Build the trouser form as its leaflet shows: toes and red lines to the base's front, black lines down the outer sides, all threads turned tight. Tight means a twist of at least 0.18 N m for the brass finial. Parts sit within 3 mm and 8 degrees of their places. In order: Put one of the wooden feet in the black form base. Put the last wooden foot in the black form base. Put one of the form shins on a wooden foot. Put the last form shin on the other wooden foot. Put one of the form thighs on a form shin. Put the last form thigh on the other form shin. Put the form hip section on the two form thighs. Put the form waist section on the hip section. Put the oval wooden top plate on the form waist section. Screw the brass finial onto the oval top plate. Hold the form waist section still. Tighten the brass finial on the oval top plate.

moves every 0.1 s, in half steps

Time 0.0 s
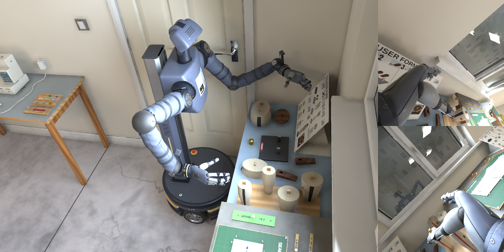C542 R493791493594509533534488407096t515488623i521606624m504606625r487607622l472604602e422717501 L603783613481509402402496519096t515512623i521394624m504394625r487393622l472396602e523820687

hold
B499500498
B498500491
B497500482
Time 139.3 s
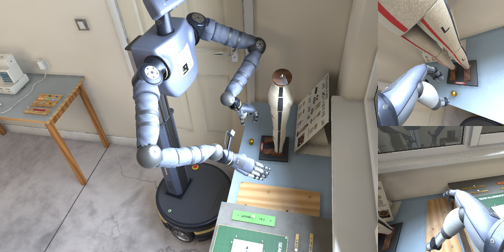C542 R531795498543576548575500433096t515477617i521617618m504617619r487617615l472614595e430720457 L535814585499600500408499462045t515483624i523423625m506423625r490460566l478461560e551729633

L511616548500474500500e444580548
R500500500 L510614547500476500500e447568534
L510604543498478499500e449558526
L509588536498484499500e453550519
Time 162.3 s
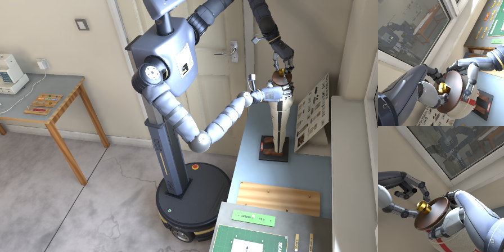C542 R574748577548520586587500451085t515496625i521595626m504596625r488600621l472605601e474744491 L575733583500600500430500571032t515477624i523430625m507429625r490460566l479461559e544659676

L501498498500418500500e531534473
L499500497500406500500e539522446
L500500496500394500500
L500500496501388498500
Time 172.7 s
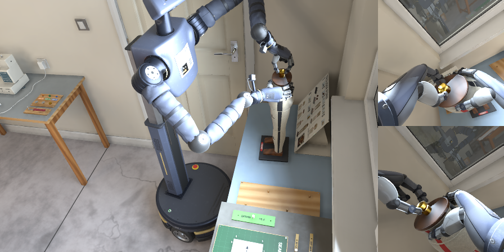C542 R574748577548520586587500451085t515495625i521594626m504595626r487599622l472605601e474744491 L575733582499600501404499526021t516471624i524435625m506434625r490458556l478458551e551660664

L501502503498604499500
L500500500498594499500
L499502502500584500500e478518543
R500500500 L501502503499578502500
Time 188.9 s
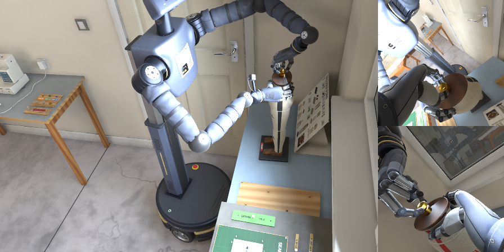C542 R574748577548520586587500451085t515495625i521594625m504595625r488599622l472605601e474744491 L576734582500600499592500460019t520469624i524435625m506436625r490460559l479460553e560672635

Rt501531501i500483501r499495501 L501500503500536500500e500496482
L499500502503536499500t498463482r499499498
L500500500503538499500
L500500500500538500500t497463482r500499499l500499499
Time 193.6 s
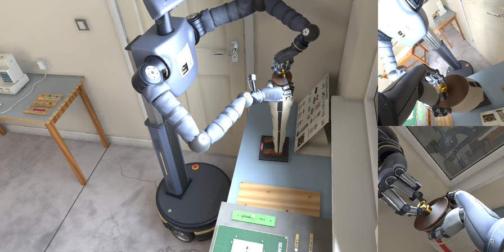C542 R574748577548520585587500451085t515495624i521594626m504595625r488599622l472605601e474744491 L576734582500600500599500485019t515470624i525436625m505436625r490460562l479461556e560672640

L500498500500522500500l501499498
Rt499531501i500483501m499493500r500496500 L501500498500530500500r500500497l500500498
Rt499530501 L499500497500534500500i495523491m502518491l500500498e498492477
Rt499529501i500484501 L498500499500536500500t502462482m502517492r500499497l500500498
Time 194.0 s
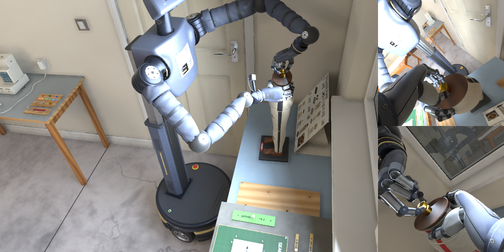C542 R574748577548520585587500451085t515495624i521594626m504595625r488599622l472605601e474744491 L576734582500600500593500463018t520470624i524435626m505438625r490460559l479460553e560672636

Ri500483501m500493500r500495501 L500500500500538500500
Rt500530501 L502500501501538498500t498462482l500499498
L502500501501538498500
L499500502500538500500t494463481i497525490m501515492r500499499l500499499
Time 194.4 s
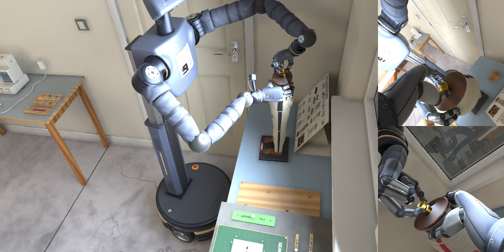C542 R574748577548520585587500451085t515495624i521594626m504596625r488600622l472605601e474744491 L576734582500600500580500440017t525469624i523434626m504440624r490459557l478459551e560671632

Rt499531501i500481501m500492500 L499500502500536500500e498490486
Rt499532500 L499500502501534498500t490463482r500499499
L502500501501528498500t488463482i498526490r500499499
L502500501500518500500
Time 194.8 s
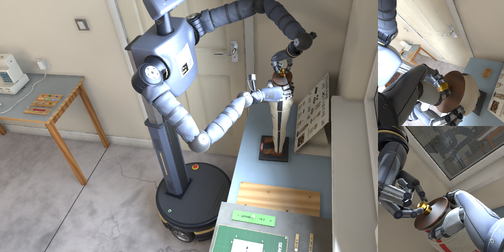C542 R574748577548520585587500451084t515496624i521594626m504596625r488600622l472605601e474744492 L575734582500600500566500425016t526469623i524434626m504440624r490458556l478459551e560670630

Rm500491500 Lt486463481
hold
Lt485463481i495524491
Lt490470487i496518494m501510495
Lt495490497i498506498m501504498
Lt500501500i500499500m500499500
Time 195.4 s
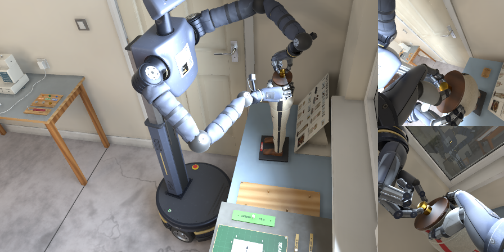C542 R574748577549520585587500450084t515496624i521594626m504596625r488600622l472605601e474744492 L575734582499600500564500424017t527469623i526434626m504440624r490457556l478459551e560670629

Lt500502500i500498500m500498500
Lt499503500i500497500m500496500
Lt499504500i500496500m500496500
Lt493508501i499495500m501491501r500500503l500500503
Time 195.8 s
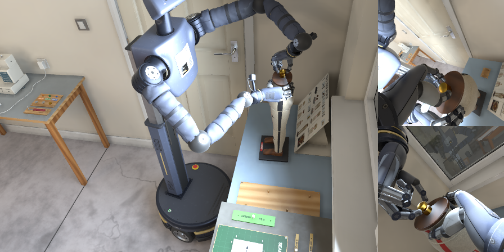C542 R574748577548520585587500451085t515495624i521594626m504596625r488600622l472605601e474744491 L576734582500600500564500423026t526473624i526430626m504435625r490457556l478459551e560670630

L501498503t492506501m501490501r500501504l500501503
L500498500t492504500i498499499m502494500r500502507l501502506
Lt495501500m501499500r500501504l500501503
Lt497500500r500500503l500500503
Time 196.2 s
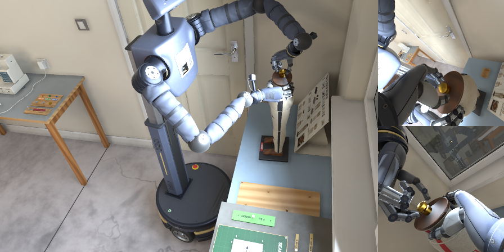C542 R574748577548520585587500451085t515495624i521594626m504596625r488600622l472605601e474744491 L576733582500600500564500423036t516479624i524428625m506428625r490459563l478460557e560670630

Lt498500500r500500502l500500502
hold
Lr500500502
Lr500500502l501500501
Rt500524501i500486501m500494500r500496500 L500498500t500504500i500496500m500496500
Rt500508501i500495500m500498500r500499500 L500488500
Rt500499500i500501500m500501500r500501500l500501500 L500478504499500497500l500501501
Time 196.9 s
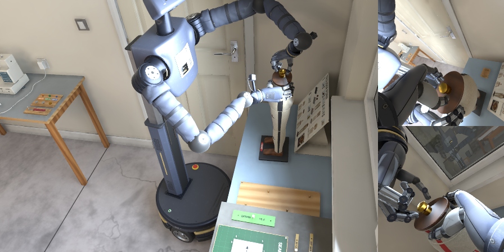C542 R574748577548520585587500451086t515494624i521594626m504596625r488600622l472605601e474744491 L576733582500600500564500423041t515481624i524425625m506425625r490459566l479460559e559670630

Rt500498500i500502500m500502500r500502500l500502498 L500472522496500485500
Rt500498500i500504500m500504500r500503500l500503498 L502472546495500470500m500499500
Rt500497500i500504500m500505500r500505500l500504497 L503476578492500458500e480462606
Rt500491497i500512497m500513498r500512496l499511492 L506486604489500454500e470470630
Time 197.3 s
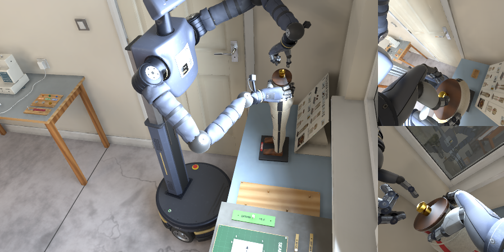C542 R574748577548520586587500451094t515490624i521599626m504600625r488604622l472609599e474744491 L577727591519598496562485423044t515482624i524424625m506424625r490459566l479461560e557663643

R495498497t500486493i500518492m500518493r500512495l498514486 L505494606489500463500e466486626
R491496487t499488494r500511494l499509492 L507498589493500474500
R484494470t498494496l500503497 L505500561498500486500
R479490453l501498503 L505500534500500491500
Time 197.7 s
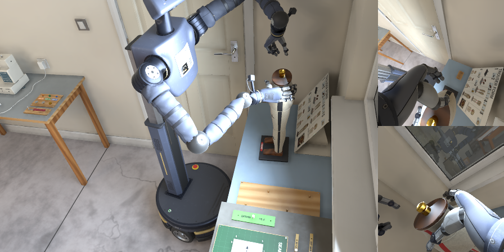C542 R572747574548520585587500451096t514477618i521616618m504617619r488617615l471622588e472743488 L579726610539591490557467425044t515482624i524424625m506423625r490459566l479461560e551663666

R472488441t500500499l501496505 L502500514
R465484435t501500499l501495505
R462484434l501496504e455470442
R464484437
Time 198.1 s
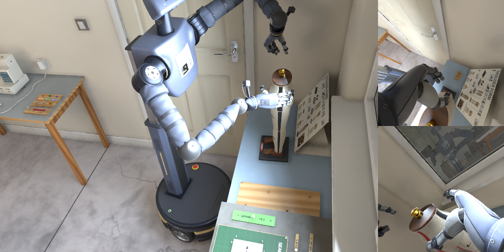C542 R565744561548520585587500451096t515477617i521617618m504618619r488618615l472616593e463739477 L580726612541591490556466425044t515482624i524424625m506423625r490459566l479461560e550663668

R470486444 L499500502500498500500
R474488453
R481492466
R488496478
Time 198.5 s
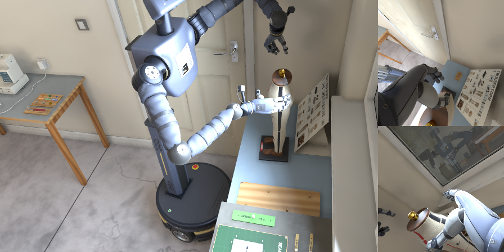C542 R559742551548520585587500451096t515477617i521617618m504618619r488618615l472615594e455735470 L580726612541591491557466425044t515482624i524424625m506423625r490459566l479461560e550663668

R494498490 L501500498
hold
hold
hold
